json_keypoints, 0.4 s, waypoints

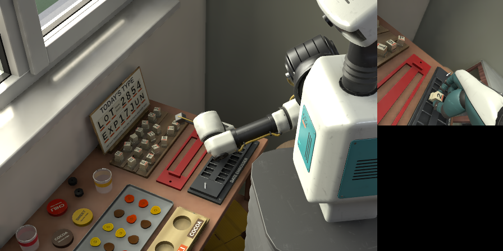R 154 -483 54, -1 -1 -100, -57 -82 2, 6, tips 15 32 124, 16 60 125, 6 45 63, -10 42 56, -22 42 51. Base. Camera 376 746 1275, -8 -74 -67, -99 11 -1
{"arm": {"points": [156.2, -481.0, 174.0, 161.7, -472.0, 53.8, 147.2, -493.1, 54.2], "thumb": [14.9, 31.7, 124.1], "index": [15.7, 59.6, 125.2], "middle": [6.5, 45.1, 63.1], "ring": [-10.4, 42.3, 56.1], "little": [-22.0, 41.9, 51.2]}, "base": [0.0, 0.0, 0.000]}

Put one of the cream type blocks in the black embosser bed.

{"arm": {"points": [156.4, -481.9, 170.2, 160.7, -474.1, 50.1, 148.8, -490.2, 50.3], "thumb": [15.9, 46.1, 119.4], "index": [18.0, 46.2, 120.4], "middle": [6.4, 44.5, 63.3], "ring": [-10.6, 42.5, 55.7], "little": [-21.4, 41.1, 51.5]}}
